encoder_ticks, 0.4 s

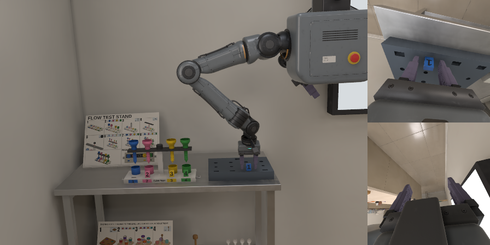R joints 127 -20 -108 117 -72 46 134, 214 -22 367, -11 -57 -81, 98 -18 0, 94. L joints -7 80 -86 131 26 -47 64, 109 315 63, 25 -2 -97, 9 100 0, 50. Torso joints 618. Camera -1440 618 606, 98 -1 -20, -2 -100 -5
3496,1818,819,3375,1225,2577,3578,94,1968,2960,1070,3543,2348,1518,2779,50,618

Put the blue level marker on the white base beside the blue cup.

3496,1818,819,3375,1225,2577,3578,94,1968,2960,1070,3543,2349,1518,2778,15,618
